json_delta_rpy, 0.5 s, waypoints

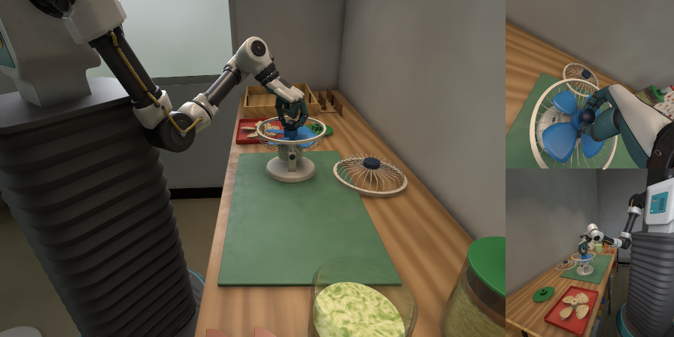R 440 -355 175, 1 1 -100, 35 -94 0, 24, tips 16 28 124, 24 66 125, 6 67 125, -10 43 56, -22 42 51. Base. Camera -258 -802 490, 66 57 -49, 63 -77 -5

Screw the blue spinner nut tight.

{"arm": {"position": {"x": -1.0, "y": -1.2, "z": 1.1}, "rotation": {"roll": -0.3, "pitch": 0.2, "yaw": -18.1}, "grip": 0.09, "thumb": {"thumb_x": 0.1, "thumb_y": 13.7, "thumb_z": -3.9}, "index": {"index_x": -1.1, "index_y": -5.9, "index_z": -1.8}, "middle": {"middle_x": -0.3, "middle_y": -7.5, "middle_z": -2.7}, "ring": {"ring_x": -0.1, "ring_y": 0.4, "ring_z": -0.3}, "little": {"little_x": 0.4, "little_y": 0.0, "little_z": 0.0}}, "base": {"forward": 0.0, "left": 0.1, "turn_left": 0.0}}
